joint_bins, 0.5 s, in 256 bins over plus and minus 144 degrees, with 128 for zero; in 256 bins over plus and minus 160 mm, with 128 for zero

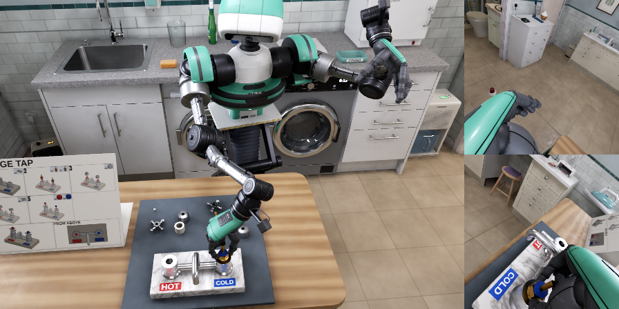R joints 69 8 -29 46 -9 -107 97, 652 -283 108, 8 -1 -100, -2 -100 1, 13, tips 14 26 124, 16 64 126, 7 43 64, -9 42 56, -22 41 51. L joints 84 41 -26 107 57 -107 102, 526 192 480, 43 -65 -63, -72 -67 19, 96, tips 15 12 123, 21 -106 124, 4 -106 125, -13 -107 122, -28 -104 102. Torso joints 289. Base. Camera 1210 -414 923, -75 22 -63, 28 96 -1

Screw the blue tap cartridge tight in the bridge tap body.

116 143 129 153 147 145 91 56 129 125 128 128 134 128 128 128 134 127 127 133 129 127 133 128 128 128 128 128 128 128 255 128 128 128 128 128 128 128 128 128 128 128 128 128 128 128 128 128 128 128
